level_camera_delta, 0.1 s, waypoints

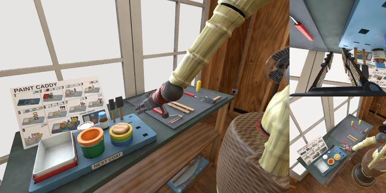R -34 331 640, -47 59 66, -73 15 -66, 31. Base. Camera 1278, -2 38 93, 100 4 0

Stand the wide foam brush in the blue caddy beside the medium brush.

R548499529500493481500 B500500500
